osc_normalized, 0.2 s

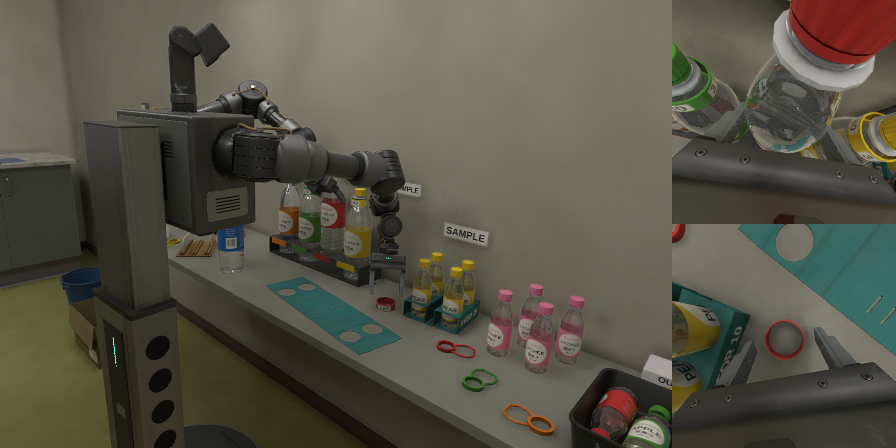R 527 -332 52, -30 -22 -93, -60 80 0, 81. L 645 8 285, 74 1 -67, 1 -100 0, 93. Base. Camera -578 -1040 629, 74 62 -27, 65 -76 4

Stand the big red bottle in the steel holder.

[-0.005, -0.005, -0.065, 0.000, 0.000, 0.000, -0.47, 0.000, 0.003, -0.118, 0.000, 0.000, 0.000, -0.44, 0.000, 0.000, 0.000]
